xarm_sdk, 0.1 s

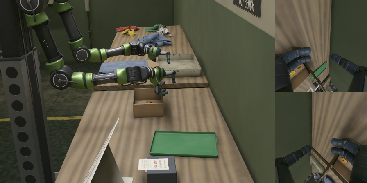R 694 -84 192, 59 39 -71, -68 -24 -70, 46, tips 0 -32 129, 12 31 131, -12 31 130. L 674 288 192, 63 -33 -70, 70 -16 70, 46, tips 0 32 129, 12 -31 130, -12 -31 130. Base. Camera 662 -1807 819, -8 93 -35, 100 6 -5
right.set_servo_cartesian([693.9, -83.6, 192.0, -135.3, 7.0, -63.7])
right.set_gripper_position(310)
right.move_thumb(0.0, -31.9, 129.3)
right.move_index(11.5, 31.4, 131.0)
right.move_middle(-11.5, 31.1, 130.5)
left.set_servo_cartesian([674.0, 288.0, 191.8, 135.2, 7.2, 69.9])
left.set_gripper_position(310)
left.move_thumb(0.0, 32.1, 129.5)
left.move_index(11.5, -31.1, 130.3)
left.move_middle(-11.5, -30.9, 130.5)
base.move(0.0, 0.0, 0.0)

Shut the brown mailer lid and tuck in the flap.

right.set_servo_cartesian([663.0, -70.1, 190.6, -134.8, 6.8, -62.2])
right.set_gripper_position(309)
right.move_thumb(0.0, -31.8, 129.4)
right.move_index(11.5, 31.4, 130.9)
right.move_middle(-11.5, 31.0, 130.5)
left.set_servo_cartesian([644.2, 270.8, 190.2, 135.2, 7.2, 68.4])
left.set_gripper_position(312)
left.move_thumb(0.0, 32.3, 129.5)
left.move_index(11.5, -31.3, 130.3)
left.move_middle(-11.5, -31.1, 130.6)
base.move(-0.1, 0.0, 0.0)
